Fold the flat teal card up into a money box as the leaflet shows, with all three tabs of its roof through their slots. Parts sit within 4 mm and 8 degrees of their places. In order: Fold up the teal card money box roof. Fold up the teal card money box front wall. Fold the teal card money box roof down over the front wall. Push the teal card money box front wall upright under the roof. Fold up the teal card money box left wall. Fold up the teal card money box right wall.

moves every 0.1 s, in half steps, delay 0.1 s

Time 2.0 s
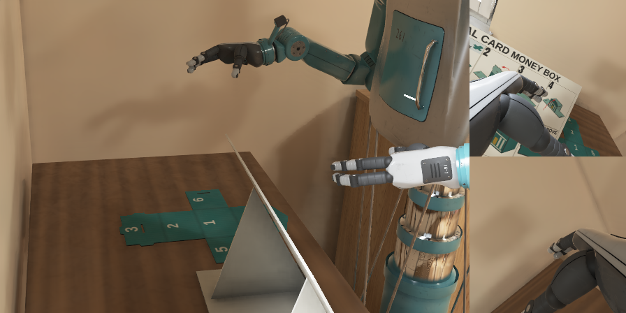C523 R495596602452529417413501550096t515488623i521606624m504606625e602606658 L559593473450531581584492554096t515512623i521394624m504394625e652604493

hold
B502496501
B507486504
B515472508
B521460512
B525453514
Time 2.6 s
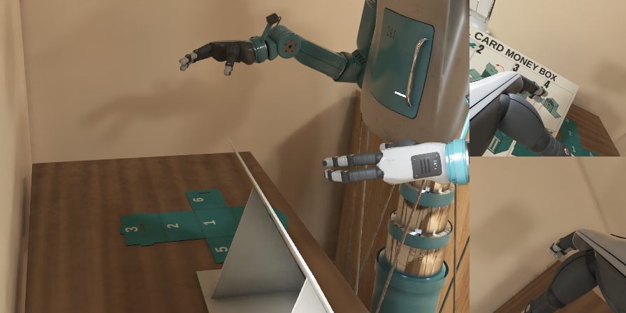C523 R487596608454529416412501548096t515488623i521606624m504606625e592606667 L553593481448531580582492556096t515512623i521394624m504394625e646604503

B526451515
B525453514
B521460512
B516470509
B509483505
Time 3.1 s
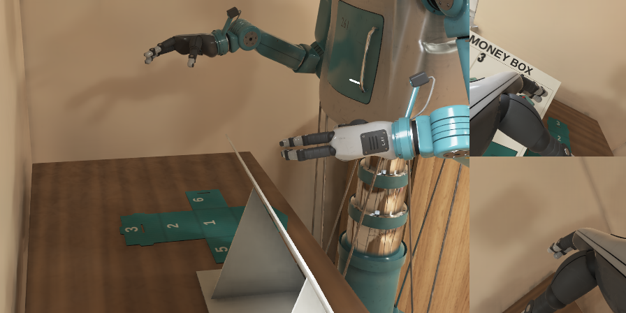C523 R467596621458529414410501544096t515488623i521606624m504606625e572606682 L539593496445532577580492560096t515512623i521394624m504394625e633604521

hold
hold
hold
hold
hold
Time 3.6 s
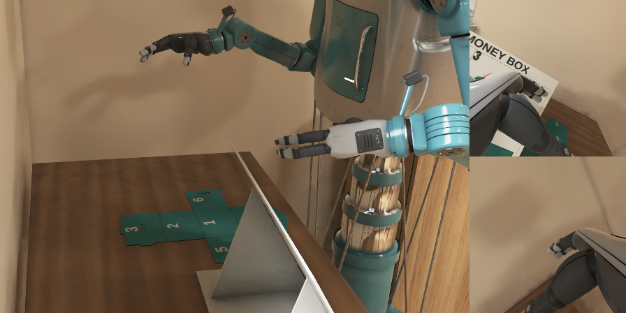C523 R466596621459529414410501544096t515488623i521606624m504606625e568606685 L539593497444531577579492561096t515512623i521394624m504394625e630604524

hold
hold
hold
Li498500500m500512501
Li496500500m500543488
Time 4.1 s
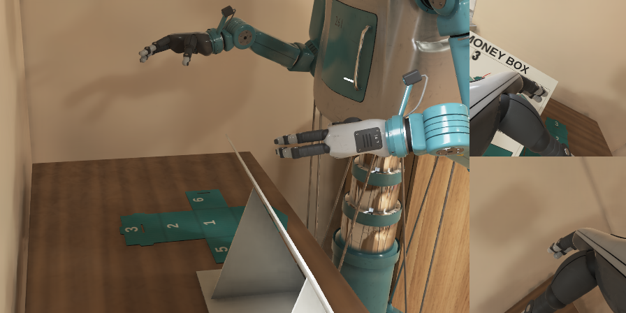C523 R466596621459529414410501544096t515488623i521606624m504606625e568606685 L538593497444531577579492561096t515512623i521394624m504394625e630604524

Li495500500m501558464
Lm502542455
Li498500500m502518467
Lm501504486
Lm500502493
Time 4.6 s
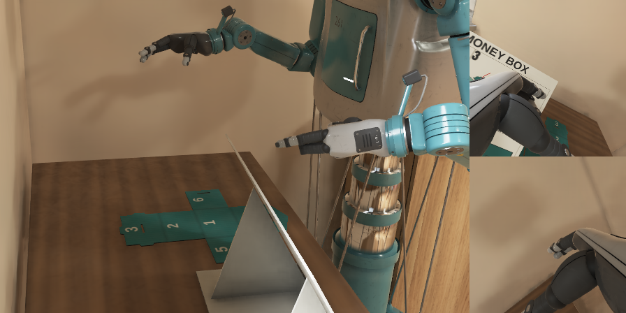C523 R466596621459529414410501544096t515488623i521606624m504606625e568606685 L538593497444531577579492561071t515512623i516395624m506456579e630604524

Lm500500495
Rm500499500 Lm500500497
Ri498500500m500488501
Ri496500500m500457488
Ri495500500m501443464
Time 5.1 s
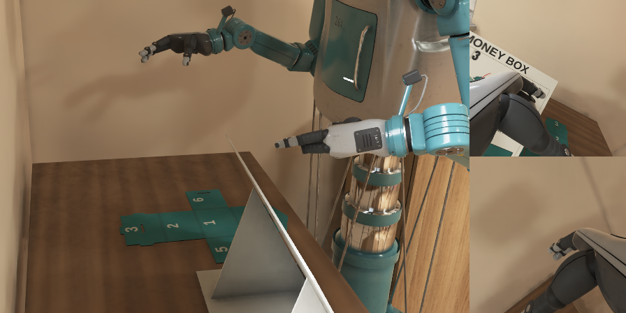C523 R466596621459529414410501544093t515488623i519605624m504587624e568606685 L538593497444531577579492561072t515512623i515394624m506456574e630604524

Rm502458455
Ri498500500m502482467
hold
Rm500498493
Rm500500495
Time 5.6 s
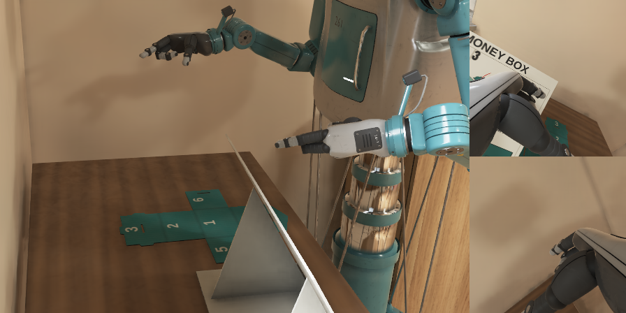C523 R466596621459529414410501544071t515488623i516605624m506543577e568606685 L538593497444531577579492561072t515512623i515394624m506456574e630604524

R502502492502494504500t500505501i500495501m500500497 Lt500495501i500504501
R508508479510484511500t500510501i500490501 Lt500490501i500510501
R511510469516476516500t500512501i500488501 L498500508496502500500t500488501i500512501
R513512466519474518500t500511499i500487495 L492498521483504497500t500489499i500513495
R514512464519474518500t500511494i500487488 L487496534474506496500t500489494i500513488
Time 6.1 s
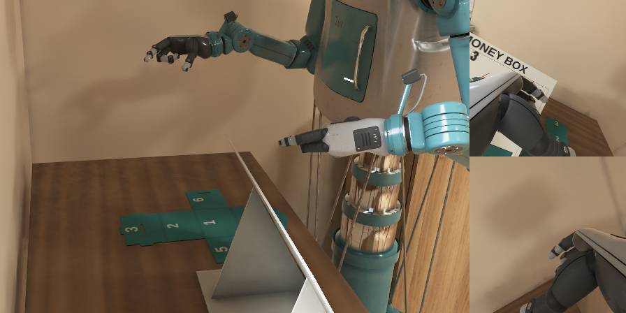C523 R468598616468534412405488529051t515501624i516590624m506543574e564603692 L538593499446536576580495560051t515499624i516410624m506456574e630604524

R514512464519472518500t500512486i501487483 L482496543472506497500t500488486i500513483
R514512464519472518500t501511484i501490488 L478498545473506495500t501489484i501510488
R514510464518472517500t501509488i501492494 L476498549473508495500t500493489i500503494
R515510463518472517500i500498499 L471500548473508495500t500495495i500502499
R515512463518472517500i500497500 L470502547472506497500t499499500i500503499
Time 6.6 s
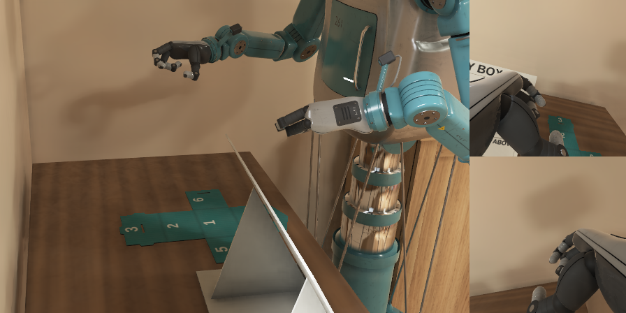C523 R473601606484546413405469501025t517518607i517573607m506543574e552596700 L532594511452556567584507554028t516483607i516424607m506456574e630604524

R514512464519472518500i500499500 L465502547472506497500t500500499i500501500
R514512464519472518500t500504500i501496499m500500499 L462504545473508495500t500499499
R513510461518472517500i500499500m500501500 L459506541473508495500e461510495
R513510461518472517500t500502500i500497500m500500499 L456508539472506497500
R515510463518472517500t500499500i500501500m500500501 L452510539472506497500
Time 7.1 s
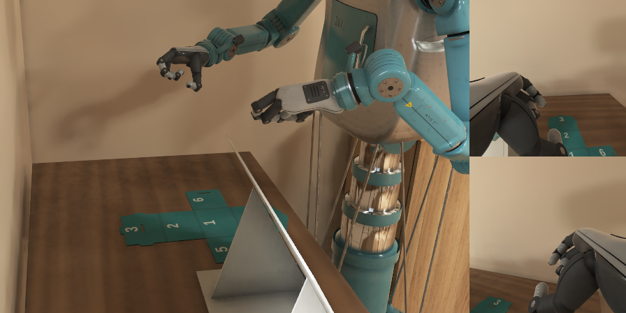C523 R476605596496557418414457474020t517522606i517571607m506544574e539590703 L523595521458572554587516546026t516482607i516425607m506456574e624606523

R515512463519472518500t500500501i500501500 L449512535473506495500
R515512463519472518500t500501500 L445516530473506495500
R515510463518474517500t500501500 L440518527472508497500
R516510461518474517500 L436520522472508497500
R516510461519472518500 L433522519473506495500
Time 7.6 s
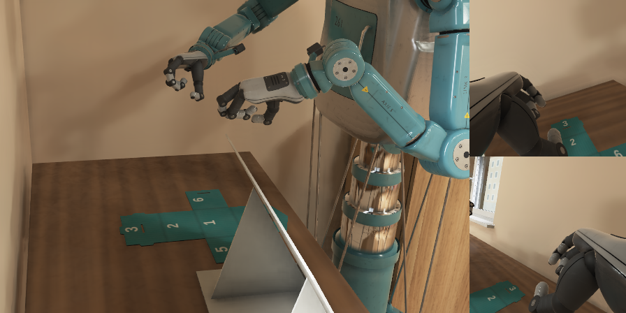C523 R481609586504572431434450444020t517522607i517571607m506544575e520578700 L507601530464587534591525534026t516482606i516425607m506456574e606607522

R516510461519472518500 L429526514473506495500
R515512463519472518500 L427528510473506498500
R518512462518472517500 L425528505473506498500
R518510462518472517500 L426530500476506497500
R519512460519472518500 L426530496476506497500
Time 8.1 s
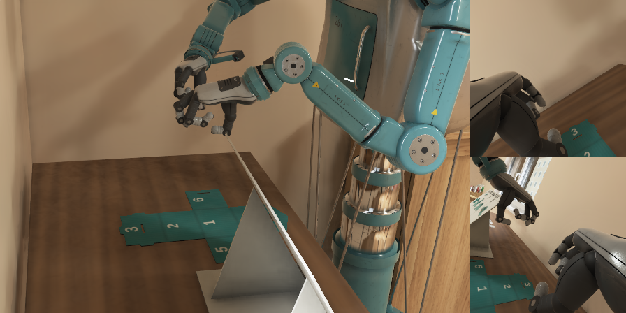C523 R486612576507583445459452422020t517522607i517571607m506544575e505566689 L487608531468594513593528522026t516482606i516425607m506456574e589605522

R519512460519472518500 L428532492479506497500e444478488
R518512462519474518500 L427532489480506498500e445472479
R516510461519474518500 L428532485480504498500e447474487
R517512459519472518500 L443526487484504500500
R519512460519472518500 L471512494493502500500
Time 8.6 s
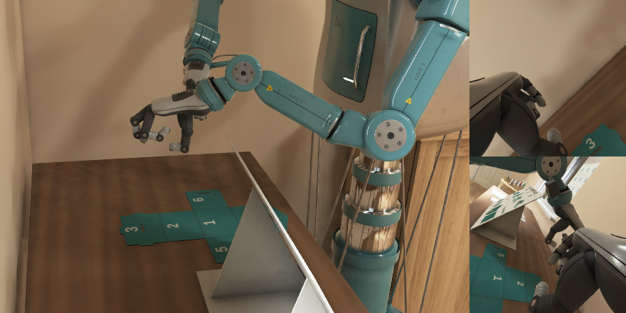C523 R490615567504592460486461409020t517522607i517571607m506544575e496554676 L470616528472596498595529513026t516482606i516425607m506456574e576600520

R516508470516478516500 L492504498
R509504485
hold
hold
R500498500
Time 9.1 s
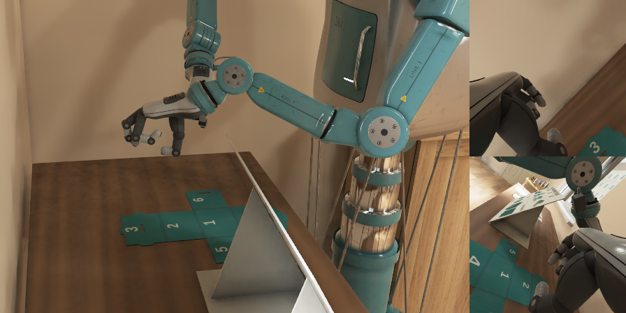C523 R492617562500595469500469405020t517522607i517571607m506544575e492543662 L468617528471596496595529512026t516482606i516425607m506456574e573599520

hold
R500500500
L501500498
hold
hold
hold
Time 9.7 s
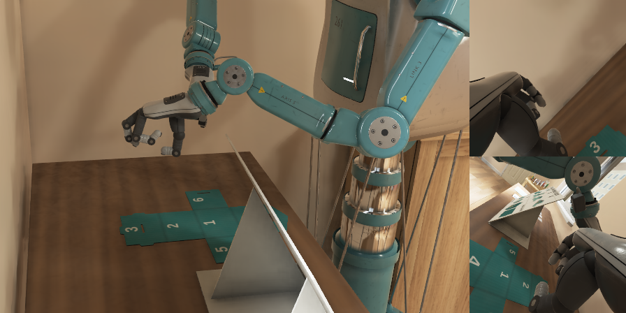C523 R492617562500595469500469405020t517522607i517571607m506544575e492543662 L468617528471596497595529512026t516482606i516425607m506456574e574599520

R500504500 L500504500
R500518500e496510495 L500518500e499522509
R500536500501498498500e492532498 L500536500e497544517
R500546500e491552504 L500546500e497556517
R498538499500500500500e492554509 L498540499e496552514
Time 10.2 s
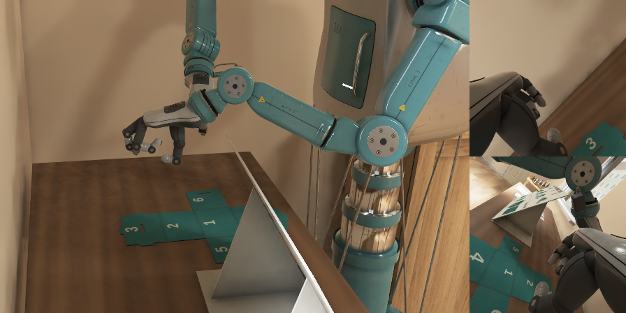C523 R492624562501595469501469405020t517522607i517571607m506544575e491550662 L468624528471596497595529512026t516482606i516425607m506456574e574606523

R500524500e494542510 L500526500e496538511
Le497518510
hold
hold
hold
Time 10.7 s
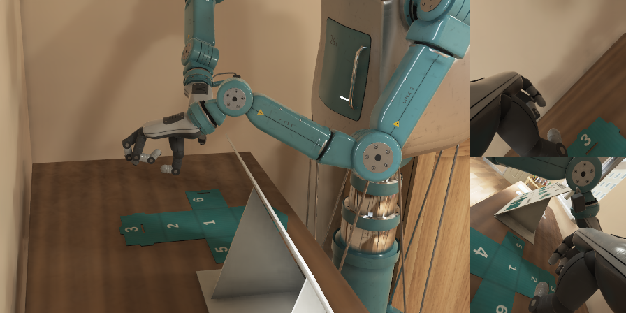C523 R492627562500595469501469405020t517522607i517571607m506544575e490555663 L468627528471596497595529512026t516482606i516425607m506456574e573611525

L500500500
R500508500502500501500 L498506499499500497500
R499528497509500501500 L489526496500502488500e481484477
R499554495519500500500 L476552493503502479500e464466458
R499578490528500500500 L469574486504502470500e445450456
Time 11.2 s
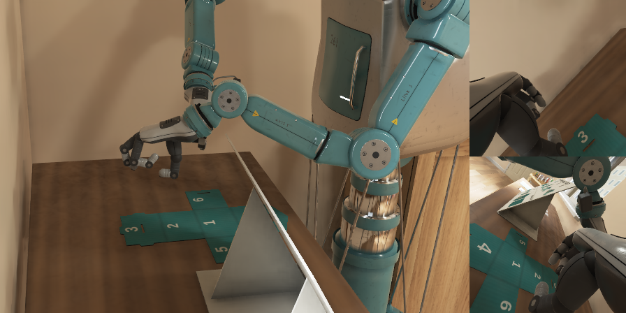C523 R492631562500596473501473404020t517522607i517571607m506544575e490555661 L467631527477597497596524511026t516482606i516425607m506456574e571610523

R499590490530500501500 L464584483504502465500e432444478
R498586492528500500500 L466580482504502465500
R500580493527500502500 L469572486505504468500
R497564494520500502500 L479562492503502479500
R498548496 L492552498501500491500
